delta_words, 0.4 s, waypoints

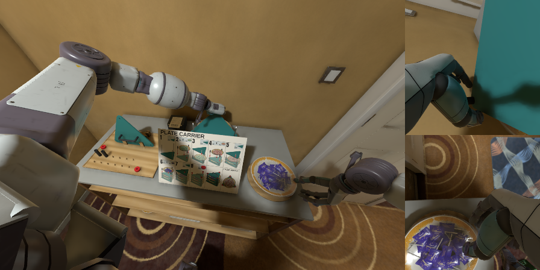R 445 597 255, -51 71 49, 52 70 -49, 48, tips 21 24 153, 30 92 155, 6 93 155. L 91 560 758, 0 72 69, -100 0 0, 40, tips 21 -16 153, 22 -100 155, 9 -54 93. Base. Head 22 46. Camera 708, 0 72 70, 100 0 0

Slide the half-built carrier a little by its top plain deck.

R right 0 close 1t500500500m500500500 L down 9 near 1 tipnear 1 ccw 2 open 1t500500500i499500500m500500500 B500500500
